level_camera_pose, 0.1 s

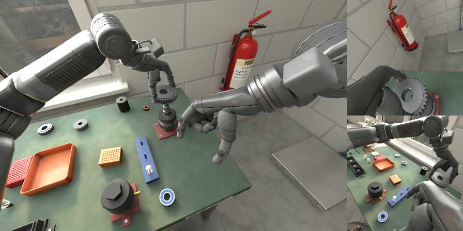R 40 245 159, -28 91 -31, -74 0 67, 50, tips 15 2 124, 15 91 125, 6 43 74, -10 40 66, -21 39 60. L -46 281 397, 11 99 -7, -54 0 -84, 85, tips 15 3 125, 24 -98 127, 6 -96 125, -10 -43 56, -22 -42 51. Base. Head 10 32. Camera 478, -3 71 71, 100 4 0
R510561290472591469426500567050t500500500i500500500m500500500r500500500l500500500 L488570349511599493446500416085t500500500i500500500m500500500r500500500l500500500 B500500500 E500500

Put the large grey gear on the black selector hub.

R510561290472591469426500567051t500499500m500500499 L489570349511599493446500416070t503459498i499516503m500520498r500501500
